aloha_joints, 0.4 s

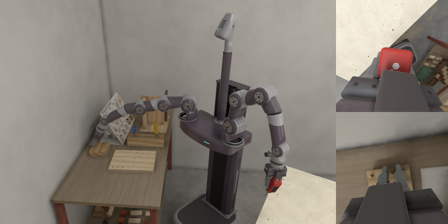R joints 44 93 -2 29 2 31 -2, 553 -660 828, 37 -34 -87, -68 -73 0, 21. L joints 84 5 44 108 0 22 -34, 91 479 943, 0 0 -100, 77 -64 0, 46. Torso joints 745. Base. Camera 1192 934 1908, -58 -68 -45, -76 65 0
[1.470, 0.091, 0.770, 1.892, 0.008, 0.389, -0.597, 0.49, 0.768, 1.615, -0.034, 0.503, 0.028, 0.537, -0.040, 0.22, 0.745, 0.000, 0.000, 0.000]

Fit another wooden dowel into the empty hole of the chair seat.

[1.470, 0.088, 0.769, 1.894, 0.009, 0.390, -0.599, 0.38, 0.768, 1.620, -0.037, 0.498, 0.027, 0.540, -0.040, 0.00, 0.745, 0.000, 0.000, 0.000]
